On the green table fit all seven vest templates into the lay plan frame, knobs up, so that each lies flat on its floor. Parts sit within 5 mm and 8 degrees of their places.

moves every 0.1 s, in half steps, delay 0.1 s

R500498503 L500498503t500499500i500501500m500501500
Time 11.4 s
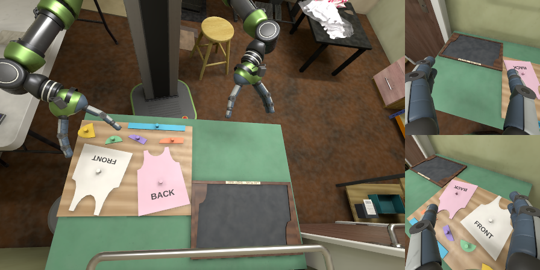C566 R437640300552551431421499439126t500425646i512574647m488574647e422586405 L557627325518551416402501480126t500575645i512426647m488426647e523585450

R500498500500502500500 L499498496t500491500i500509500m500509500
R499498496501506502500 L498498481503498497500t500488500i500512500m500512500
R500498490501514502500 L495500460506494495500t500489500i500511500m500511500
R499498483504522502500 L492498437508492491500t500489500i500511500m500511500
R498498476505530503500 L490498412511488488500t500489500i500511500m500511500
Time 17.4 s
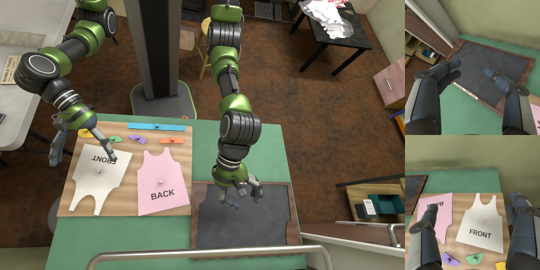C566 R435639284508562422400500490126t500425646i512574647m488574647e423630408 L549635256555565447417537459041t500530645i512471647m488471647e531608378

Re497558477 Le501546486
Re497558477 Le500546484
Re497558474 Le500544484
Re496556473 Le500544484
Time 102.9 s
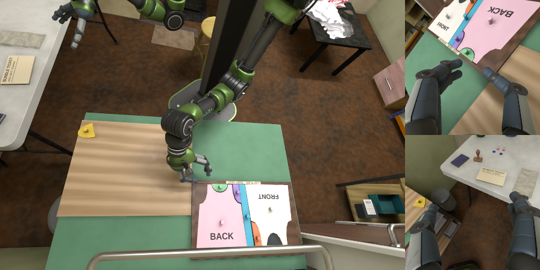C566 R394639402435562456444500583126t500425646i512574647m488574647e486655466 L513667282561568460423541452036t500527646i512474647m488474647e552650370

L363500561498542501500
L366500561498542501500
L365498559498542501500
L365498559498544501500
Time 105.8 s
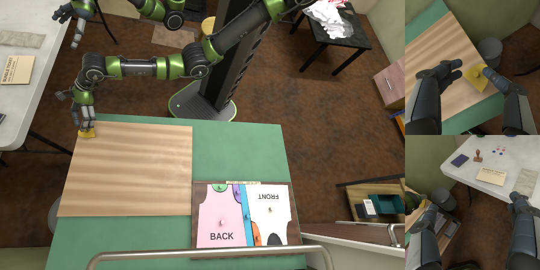C566 R394639402435562456444500583126t500425646i512574647m488574647e486655466 L408676326487566426421538548036t500527646i512474647m488474647e514633378

L504534499t500495500i500505500m500505500
L503536500498500501500t500495500i500505500m500505500
L503532500t500495500i500505500m500505500
L503524500t500495500i500505500m500505500
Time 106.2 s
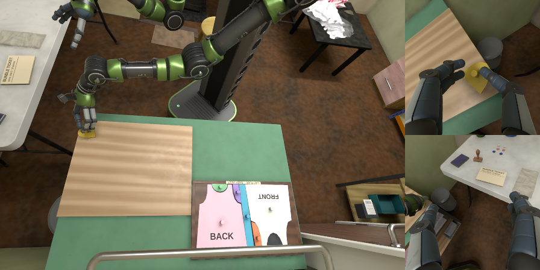C566 R394639402435562456444500583126t500425646i512574647m488574647e486655466 L408681325487566426421538548024t500521646i512480647m488480647e514633378

L503516500t500495500i500505500m500505500
Lt500495500i500505500m500505500
L503504500t500495500i500505500m500505500
Lt500495500i500505500m500506500
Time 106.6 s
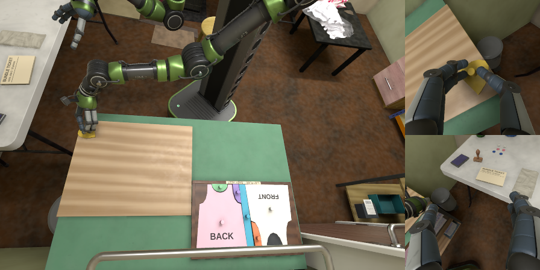C566 R394639402435562456444500583126t500425646i512574647m488574647e486655466 L408684325487565426421538548010t500514645i512486647m488486647e514633378

Lt500495500i500505500m500506500
Lt500501500i500505500m500501499
Li500505500
Li500506500
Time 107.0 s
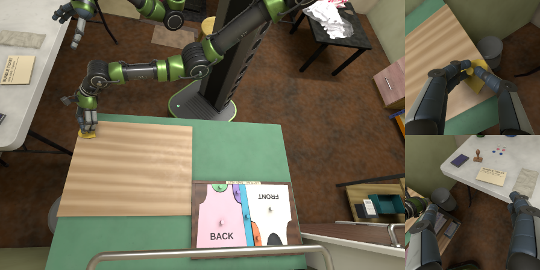C566 R394639402435562456444500583126t500425646i512574647m488574647e486655466 L408684325487565426421538548006t500513645i512492647m488487647e514633378

Lt500497499i500501499m500504499
Lt500493498i500503498m500507498
Lt500490496i500505496m500509497
Lt500490496i500506497m500509497
L503496500t500494498i500504498m500507498
L503480500i500503499
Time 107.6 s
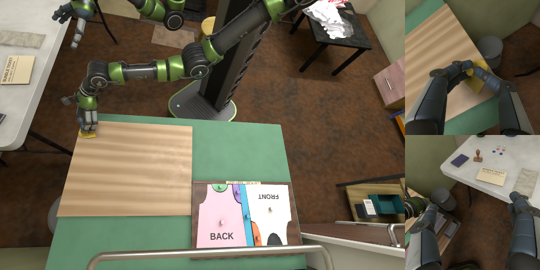C566 R394639402435562456444500583126t500425646i512574647m488574647e486655466 L408684325487566426421538548003t500510645i512492646m488488647e514633378

L504460499
L515438490500504500500
L535426479500510500500
L567432458500520500500
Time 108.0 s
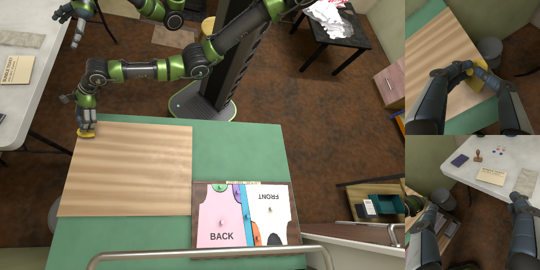C566 R394639402435562456444500583126t500425646i512574647m488574647e486655466 L409678325486566426421538549003t500511645i512492646m488488647e516635377

L597448441500532500500
L618468426499538498500t500493497i500504498m500508497
L627482421499542498500t500492497i500505498m500509497
L630490419499544498500
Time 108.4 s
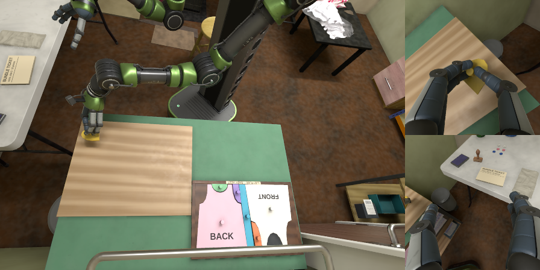C566 R394639402435562456444500583126t500425646i512574647m488574647e486655466 L423671316474566429430538561003t500510645i512492646m488488647e531644374

L630494419499544498500
L632496418500544500500i500505498m500510496
L630498416498544501500
L630500416498544501500
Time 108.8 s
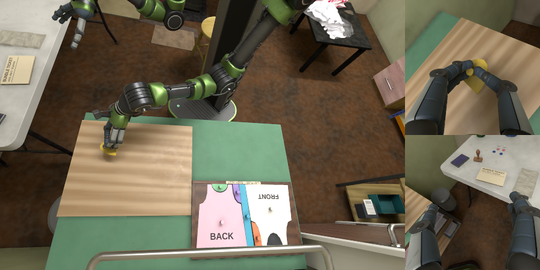C566 R394639402435562456444500583126t500425646i512574647m488574647e486655466 L442670303459566437447539575003t500510645i512493646m488488647e546649371

L630502416497544500500
L629504417499544498500i500504499m500509497
L627510419499544498500t500493497i500503499m500508497
L620520425499540498500i500504499m500509497
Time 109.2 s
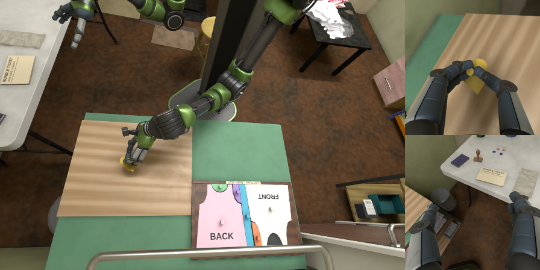C566 R394639402435562456444500583126t500425646i512574647m488574647e486655466 L464671288444566450469539587003t500510645i512492646m488488647e554650366

L607528432499536498500m500508497
L586540447499530498500t500495498i500503499m500507497
L563546461500522500500
L539548475500514500500
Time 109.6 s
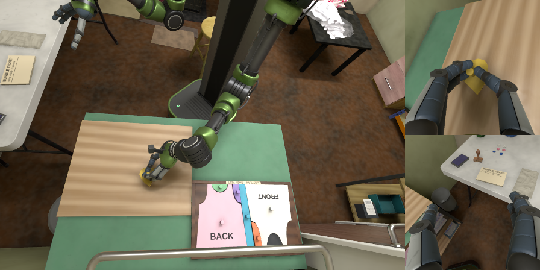C566 R394639402435562456444500583126t500425646i512574647m488574647e486655466 L478675280436565459484540590003t500510645i512492646m488488647e557649360

L521546488t500494498
L510536497
L504526499
L501516502
